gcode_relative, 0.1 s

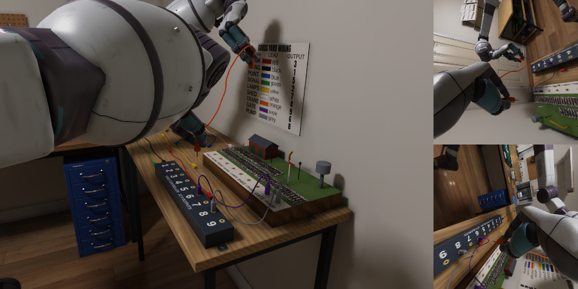R 652 -234 233, 56 25 -79, -42 91 0, 0, tips 23 46 153, 26 72 155, 9 56 79. L 869 -101 410, 38 -49 -79, 81 58 3, 0, tips 19 -44 153, 25 -70 155, 9 -56 78. Base. Camera 417 -832 445, 41 85 -33, 90 -43 1

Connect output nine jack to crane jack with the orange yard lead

T1 G91 G1 X2.2 Y-15.1 Z-9.0 A0.3 B-0.7 C-0.7 S0.0
T2 G91 G1 X0.4 Y-20.9 Z2.3 A-0.3 B0.6 C-0.5 S0.1
